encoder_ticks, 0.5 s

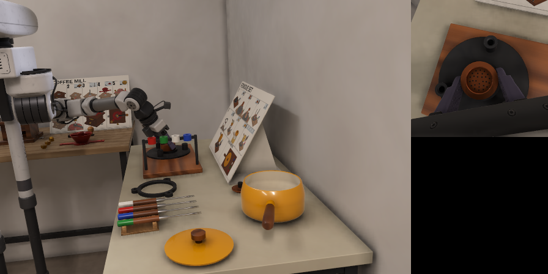R joints -98 78 90 135 127 86 -66, 635 227 52, 44 26 -86, 50 -86 0, 57. Torso joints 611. Base. Camera 626 -1205 445, 11 96 -25, 99 -12 -6
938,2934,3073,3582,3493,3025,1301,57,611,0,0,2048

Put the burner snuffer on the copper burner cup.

936,2942,3055,3594,3475,3037,1297,74,611,0,0,2048
